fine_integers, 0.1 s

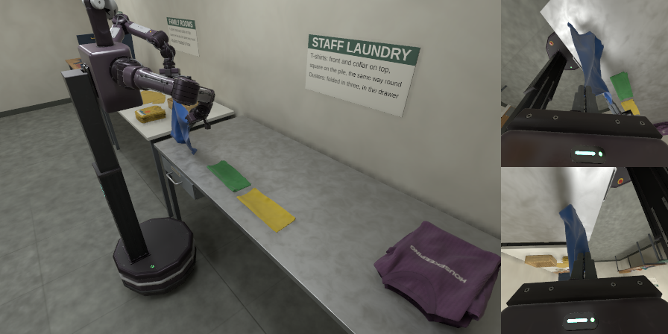R 349 -116 1057, -14 71 -69, -98 -18 1, 2. L 362 114 1195, -18 -24 -96, 80 -61 0, 2. Base. Camera -225 -1499 1693, 48 69 -54, 81 -59 -4
34869,-11634,105665,-19204,16063,8297,192,36173,11399,119470,26690,13234,-4033,192,0,0,0

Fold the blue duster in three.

34951,-12093,107265,-19286,16596,7691,402,35969,11902,119112,25743,14317,-4297,394,-3,-18,-1
